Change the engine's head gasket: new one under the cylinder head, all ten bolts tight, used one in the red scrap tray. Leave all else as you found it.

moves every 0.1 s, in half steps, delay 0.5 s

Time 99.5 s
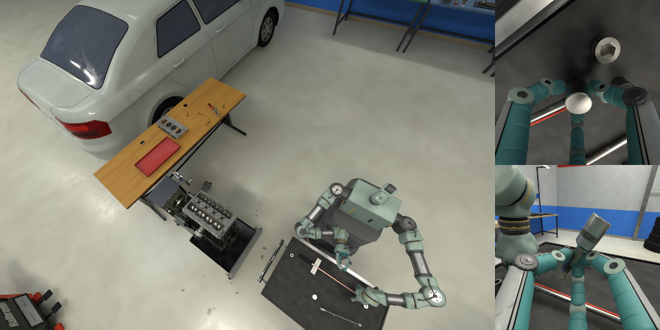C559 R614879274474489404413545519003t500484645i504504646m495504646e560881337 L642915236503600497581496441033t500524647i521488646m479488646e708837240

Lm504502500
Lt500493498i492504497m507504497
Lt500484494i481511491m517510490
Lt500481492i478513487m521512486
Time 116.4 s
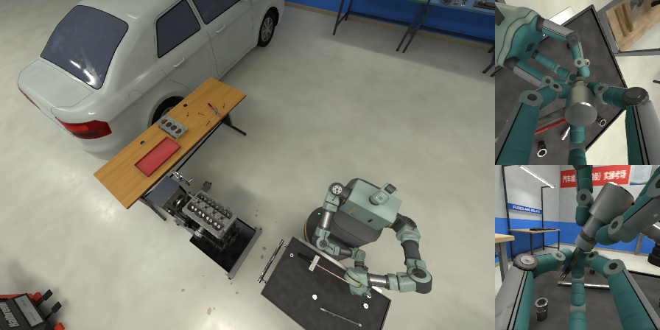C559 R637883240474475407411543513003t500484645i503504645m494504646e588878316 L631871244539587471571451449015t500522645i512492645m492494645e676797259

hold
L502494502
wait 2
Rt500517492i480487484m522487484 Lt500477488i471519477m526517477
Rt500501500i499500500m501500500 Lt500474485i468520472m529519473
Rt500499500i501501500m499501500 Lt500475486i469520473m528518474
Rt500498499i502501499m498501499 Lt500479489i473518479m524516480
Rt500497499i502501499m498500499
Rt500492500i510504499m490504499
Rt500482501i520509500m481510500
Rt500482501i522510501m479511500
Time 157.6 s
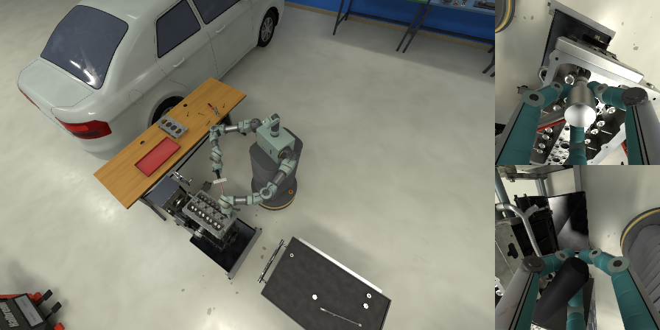C559 R394900468483597481592522531004t500487648i509505646m492499645e396855548 L425888371493599490532493406014t500522646i512493646m492495645e500834386

R447480469498486504500t500508497m500493497 L502494502500484504500
R468486483500492502500m500494497 L502494502502490504500
R479488490498496502500t500509496m500495498
R494488501 L504492504498500504500
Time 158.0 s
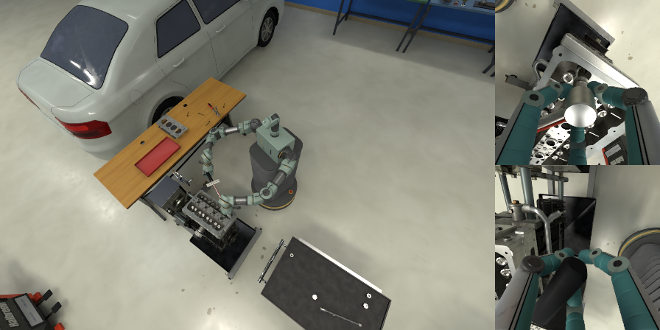C559 R375897460484597479584524548006t500486648i509505646m492498645e396855540 L425888370492599490549495413014t500522646i512493646m492495645e500833385

R505488508498504500500m501496499 L507490507496504504500
R509484513m501496499 L507484507
R507478511t500508496m501497499 L507478507498502502500
R505470508t500507497m501498500 L507472505
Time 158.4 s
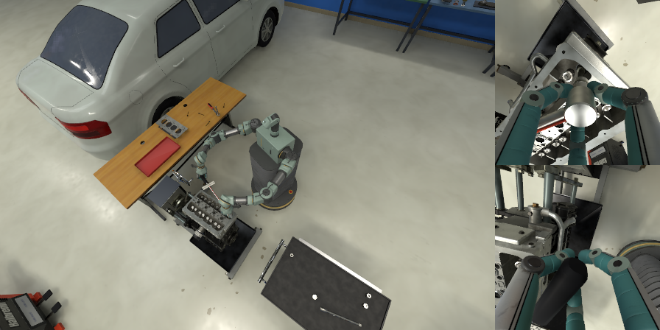C559 R364895453485597479578525558005t500488647i509505646m491499645e397854531 L425888370491599490560497420014t500522646i512493646m492495645e501832385

R507466509m501498500 L507470505
R518464518498508500500 L507464505500506500500
R535462529498512500500m502497499 L507460507498510500500
R550466539498518498500 L509456507498516498500
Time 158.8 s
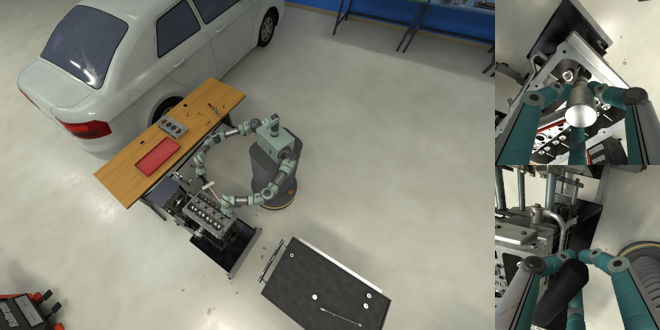C559 R364895453485597479577525558004t500490647i509505646m491501645e397854531 L425888371489599489560498420014t500522646i511493646m492495645e503832384

R563468544498520498500t500504498 L509458507498518498500
R573472547498522496500 L509462507500522496500t501468480m530523468
R582474550498524496500t500503498 L507464507498524496500
R594482551497528494500t500502499 L507470507498528496500
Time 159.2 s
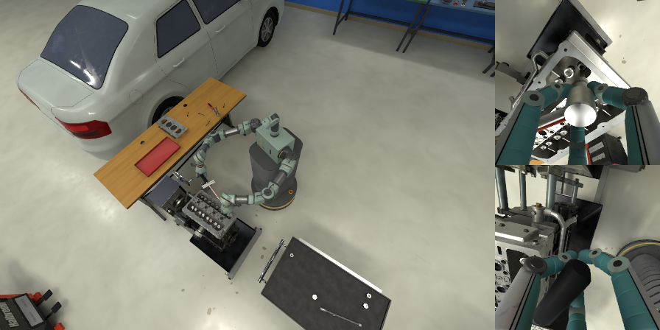C559 R366890455485596478579525557003t500492646i509505646m491505647e396851534 L426883371489599489559497419014t500522646i511493646m492495645e503829384

R604490549497532494500 L507474505498530496500
R615500546495534494500t500502499e499482532 L508484503498534496500
R625506541495536494500t500502499m501496498e500484518 L506490503497536494500e491506507
R631512537495538494500 L506494503497536494500e491504507
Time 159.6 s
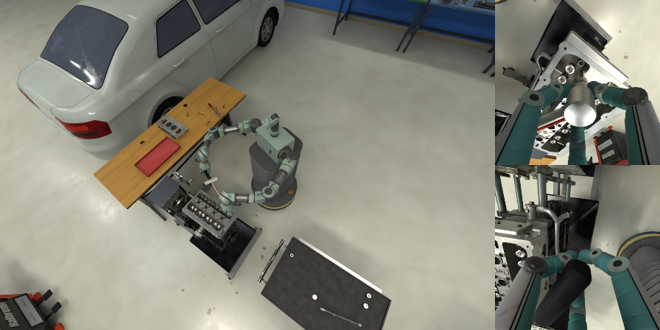C559 R376886462483596479584525547003t500492646i509505646m491505647e395847543 L426877372489599489549496413014t500522646i511493646m492495645e504826384

R634510530497538494500t500502499 L504494502495536494500
R637510522497538492500 L504494502496536496500
R638510516497538492500t500501499 L506496501498538496500
R639510506495538492500 L506494501497536494500
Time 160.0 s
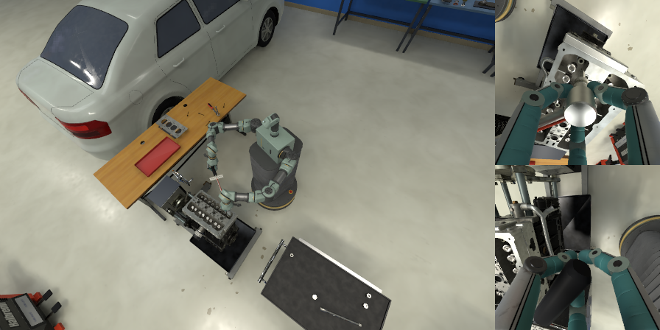C559 R394886470482596480592524531003t500491646i509505646m491505647e395843550 L427874373489599489532493406014t500522646i511493646m492495645e504826384

R639508500495538494500 L506494501497536494500
R638506492497536494500 L506494501495536494500
R631506488497536494500t500502500m500497500e536450366 L506494501498536496500
R609504487497530494500e538464383 L506494501498530496500
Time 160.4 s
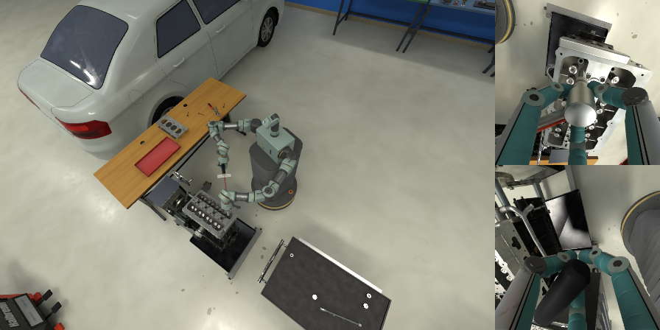C559 R416888474481596482597521509003t500491646i509505646m492505646e395837545 L427874373490599489511490401014t500522646i511493646m492495645e503826384

R581502487498522496500 L504494502498522498500
R553498492498516496500 L502494504498514498500t501468480i467526465m529523469
R538498496 L502494504498510498500
R522496500498506498500m502497499 L502494504500506498500
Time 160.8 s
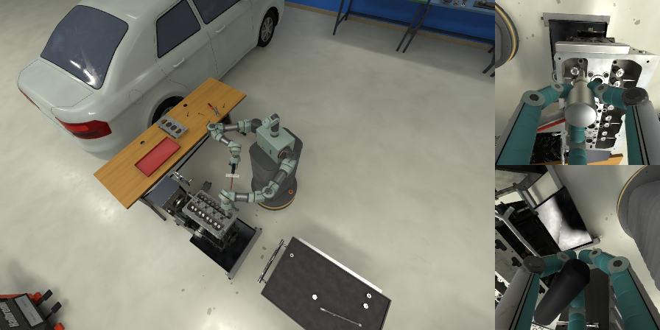C559 R437891474480597483598518490004t500490646i509505646m491504646e397829531 L427874373491599489492488401014t500522646i511493646m492495645e503827384

hold
Rt500502498
hold
hold
